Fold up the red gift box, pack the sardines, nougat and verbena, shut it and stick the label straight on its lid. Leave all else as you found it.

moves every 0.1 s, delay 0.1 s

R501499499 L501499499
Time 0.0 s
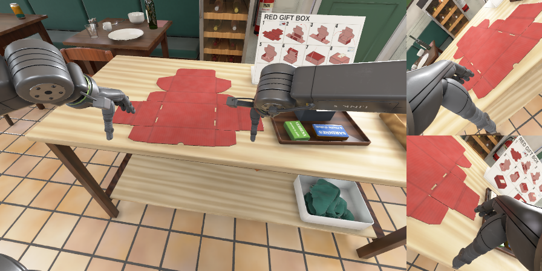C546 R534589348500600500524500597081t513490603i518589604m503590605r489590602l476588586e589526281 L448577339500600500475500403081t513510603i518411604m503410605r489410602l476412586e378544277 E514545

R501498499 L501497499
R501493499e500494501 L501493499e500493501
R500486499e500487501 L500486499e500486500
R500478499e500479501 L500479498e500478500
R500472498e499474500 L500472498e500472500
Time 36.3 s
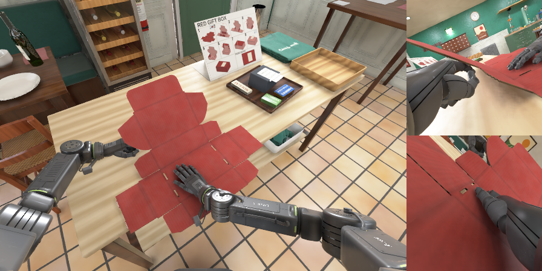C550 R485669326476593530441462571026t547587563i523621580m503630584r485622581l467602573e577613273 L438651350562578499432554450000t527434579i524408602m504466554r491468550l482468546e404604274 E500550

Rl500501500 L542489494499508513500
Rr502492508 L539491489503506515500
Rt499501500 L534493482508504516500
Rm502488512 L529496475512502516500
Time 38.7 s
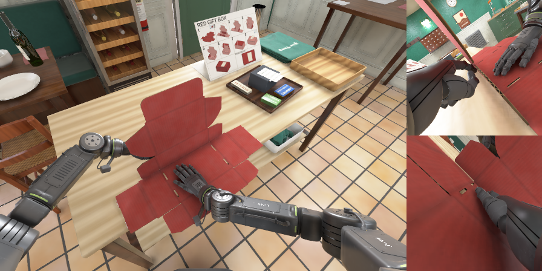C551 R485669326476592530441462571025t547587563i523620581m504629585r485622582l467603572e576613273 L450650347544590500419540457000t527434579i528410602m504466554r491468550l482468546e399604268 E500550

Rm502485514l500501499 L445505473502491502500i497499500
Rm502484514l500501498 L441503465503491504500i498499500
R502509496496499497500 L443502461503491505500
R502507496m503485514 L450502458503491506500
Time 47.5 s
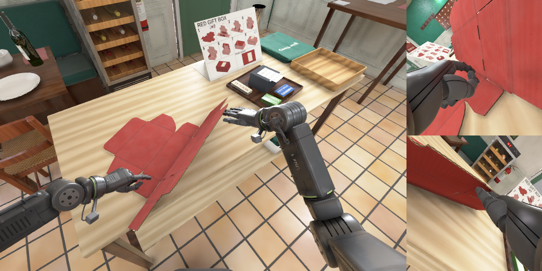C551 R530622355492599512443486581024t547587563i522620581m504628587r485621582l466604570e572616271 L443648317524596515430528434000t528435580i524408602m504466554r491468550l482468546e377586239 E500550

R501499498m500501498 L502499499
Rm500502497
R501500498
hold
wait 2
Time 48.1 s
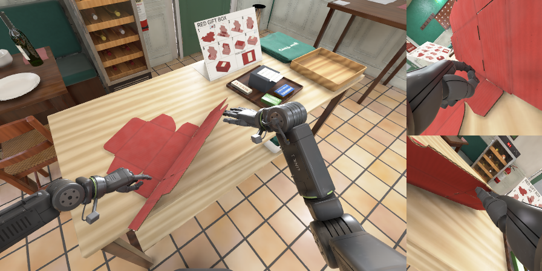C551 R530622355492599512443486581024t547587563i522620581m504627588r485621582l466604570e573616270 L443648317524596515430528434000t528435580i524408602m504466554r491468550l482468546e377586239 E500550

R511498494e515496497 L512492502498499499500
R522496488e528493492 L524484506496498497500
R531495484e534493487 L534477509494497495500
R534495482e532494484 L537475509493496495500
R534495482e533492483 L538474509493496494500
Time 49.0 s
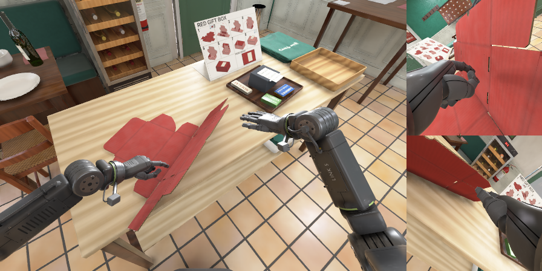C551 R545620347492599512443485581024t547587563i522620581m504627588r485621582l466604570e590611262 L461637321532595505436525427000t528435580i524408602m504466554r491468550l482468546e385598245 E500550

L524503496499496500500
L521509492501494501500
L520512489502492502500
L519513488503491503500
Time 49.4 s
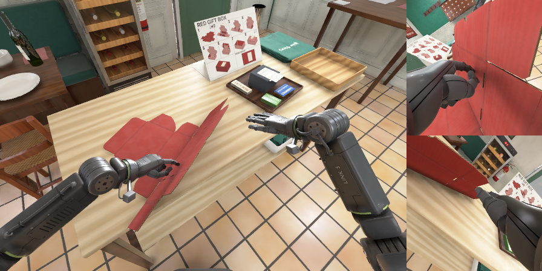C551 R549619345492599512443486581024t547587563i522620581m504627588r485621582l466604570e593610260 L469636321532595504440524424000t528435580i524408602m504466554r491468550l482468546e390604247 E500550

L519514487503491503500
L518514488503490504500
L517516488503490504500
L516517489502490504500
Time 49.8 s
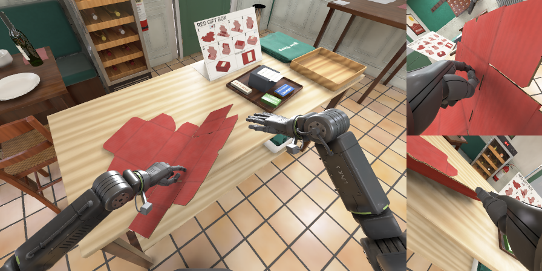C551 R549619345492599512443486581024t547587563i522620581m504627588r485621582l466604570e593610260 L476642317528595510448524418000t528435580i524408602m504466554r491468550l482468546e401614239 E500550

L516518489502490504500
L515519491502490504500
L513518493502489504500
L509516497501486504500
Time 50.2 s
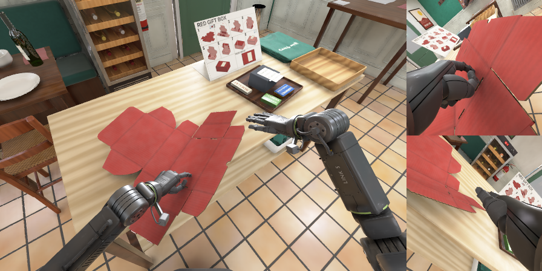C551 R549619345492599512443486581024t547587563i522620581m504627588r485621582l466604570e593610260 L480647315523596515455524414000t528435580i524408602m504466554r491468550l482468546e408619234 E500550

L505513503499484505500
L501510509498481505500
L498508513497479506500
L497506515497477506500e542510501
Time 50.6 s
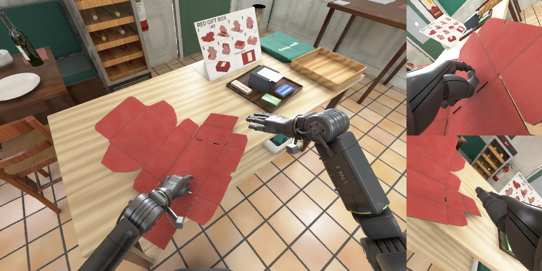C550 R549619345492599512443486581024t547587563i522620581m504627588r485621582l466604570e593610260 L482652315516597518469522407000t528435580i524408602m504466554r491468550l482468546e420624228 E500550

R500499499 L496505515497478505500e534508507
L497503511499484504500e521505509
hold
L499500502500496501500
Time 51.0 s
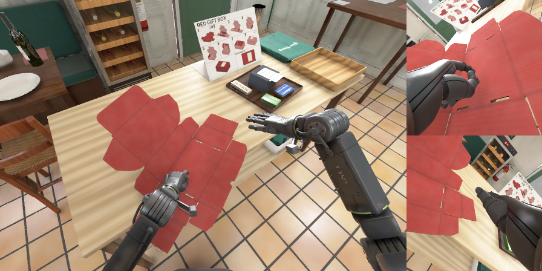C551 R549619345492599512443486581024t547587563i522620581m504627588r485621582l466604570e592610260 L481654320506598517492517402000t528435580i524408602m504466554r491468550l482468546e432627229 E500550

L499499500
hold
hold
hold
hold
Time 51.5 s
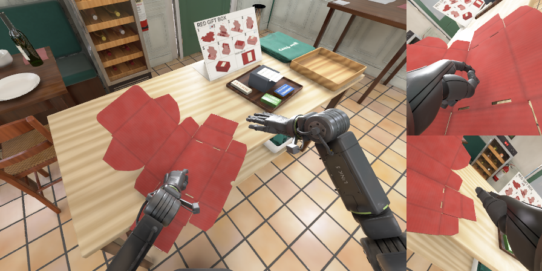C551 R549619345492599512443486581024t547587563i522620581m504627588r485621582l466604570e593610260 L481654321505598517494517402000t528435580i524408602m504466554r491468550l482468546e433627230 E500550

R499499499 L498499499
hold
hold
L499500499
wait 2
R498499499
R495498499501497501500
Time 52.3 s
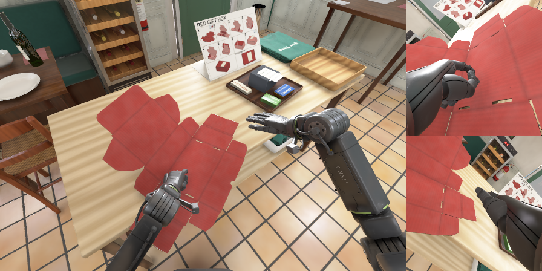C551 R549619345492599512443486581024t547587563i522620581m504627588r485621582l466604570e592610260 L480654321505598517494517402000t528435580i524408602m504466554r491468550l482468546e433627229 E500550

R489496500503493503500
R482492500507488506500e499499501
R473487501511483510500e499499501
R467481501515479514500e500499501
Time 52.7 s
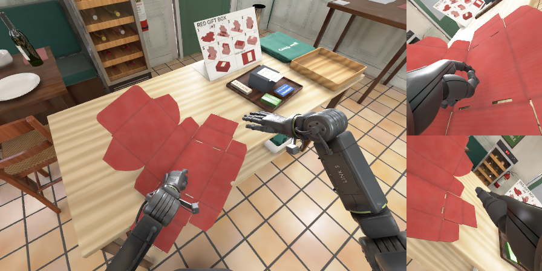C551 R545618346487598515437480575024t547587563i522620581m504627588r485621582l466604570e592610260 L480654321505598517494517402000t528435580i524408602m504466554r491468550l482468546e433627229 E500550

R462474502520476518500e499500502
R460466503525477522500e498501503
R461458506529480526500e498501502
R467449510533486530500r500500499e497501503
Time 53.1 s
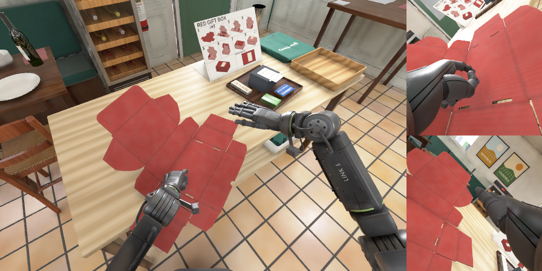C551 R532609347464588530427453550024t547587563i522620581m504627588r485621582l466604570e592610261 L480654321505598517494517402000t528435580i524408602m504466554r491468550l482468546e433627229 E500550

R478443515534494533500e497501503
R492441523533504534500e497501503
R507445532530515533500e496501503
R523455541523526530500e495501504
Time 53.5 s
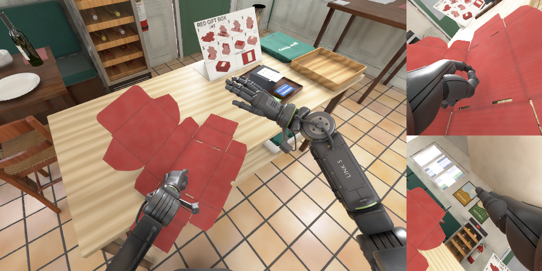C551 R524590353436554554448417521024t547587563i522620581m504627588r485621582l466604570e592610262 L480654321505598517494517402000t528435580i524408602m504466554r491468550l482468546e433627229 E500550

R537472548514535525500e495502503
R548494552502540519500r500500501e495502503
R552520551490542511500e495502503
R551546546478540502500e495502503
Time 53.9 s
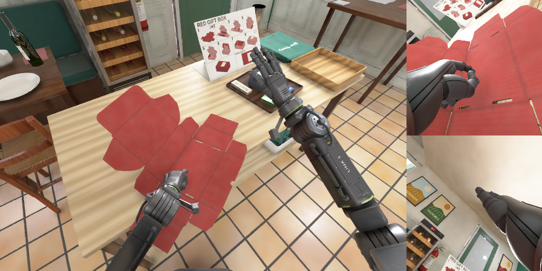C551 R539582372453529584482404523024t547587563i522620581m504627588r485622582l466604570e591610264 L480654321505598517494517402000t528435580i524408602m504466554r491468550l482468546e433627229 E500550

R543567535468534494500e495502503
R532583521460524488500e496501503
R519588506456513483500e498499505
R511579493457502479500r500500499e502494507
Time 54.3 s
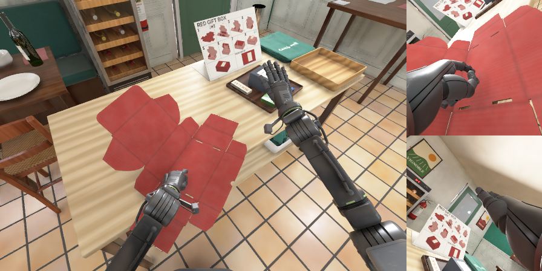C551 R552602381481557580489418556024t547587563i522620581m504627588r485621582l466605570e590610264 L480654321505598517494517402000t528435580i524408602m504466554r491468550l482468546e433627229 E500550

R506562485461492476500e507489511
R505544479466484476500e511484513
R502530476470479478500e512483514
R501520474475477481500e511483513
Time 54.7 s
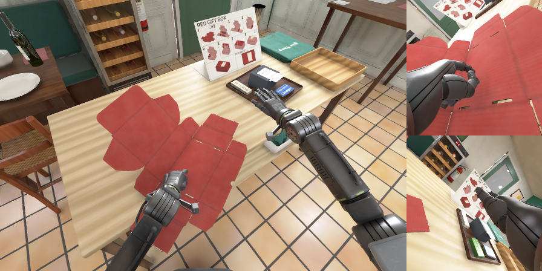C551 R555624376495588547467454583024t547587563i522620581m504627588r485621582l466605570e591608267 L480654320505598517494517402000t528435580i524408602m504466554r491468550l482468546e433627229 E500550

R499513475479477485500e510485511
R498507478484478489500r500500501e508487509
R498503482488482493500e506490507
R498501487492487496500
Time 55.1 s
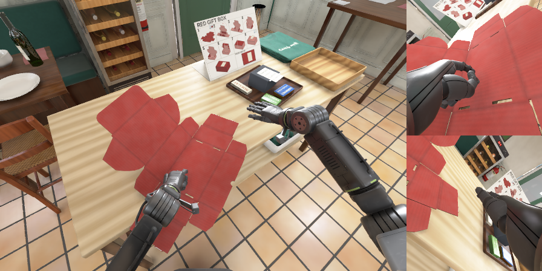C551 R554629367502597524439482577024t547587563i522620581m504627588r485622582l466605570e595602271 L480654320505598517494517402000t528435580i524408602m504466554r491468550l482468546e433627229 E500550

R499499492
R500499496498497499500
hold
Rr500500499
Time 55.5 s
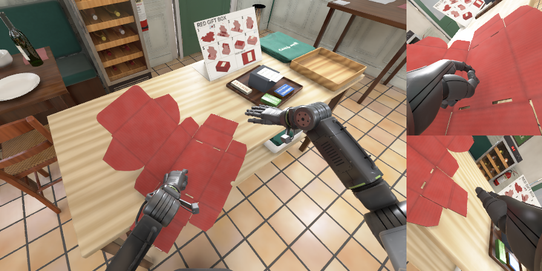C551 R554629365503598520434486574024t547587563i522620581m504627588r485621582l466605570e596601271 L480654320505598517494517402000t528435580i524408602m504466554r491468550l482468546e433627229 E500550

hold
hold
R499521498 L499502503499501500500
R498544496 L498504506499502500500
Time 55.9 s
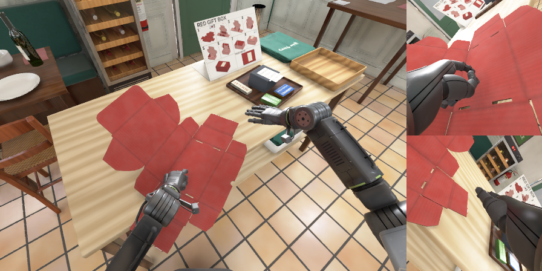C551 R555629365503598520434486574024t547587563i522620581m504627588r485621582l466605570e596601271 L480654320505598517493517402000t528435580i524408602m504466554r491468550l482468546e433627229 E500550

R498564495 L497507509498503500500
R498569495r500500501 L497507509498503500500
R498566495 L497508508498503500500
R498559495 L497507507
